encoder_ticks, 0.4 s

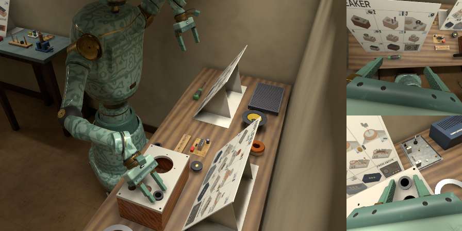R joints 43 55 -15 72 -145 62 -12, 642 -571 146, 73 -12 -68, -17 -99 -1, 48. L joints -19 136 54 137 -98 73 53, 409 167 330, 42 -7 -90, -16 -99 0, 110. Torso joints 273. Base. Camera 973 -1092 963, -36 70 -62, 88 47 0
2538,2670,1879,2872,395,2758,1911,48,1833,3596,2664,3606,929,2877,2656,110,273,0,0,2048

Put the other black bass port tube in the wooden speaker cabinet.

2594,2682,1824,2936,358,2860,1942,51,1832,3596,2663,3605,928,2877,2656,110,273,0,0,2048
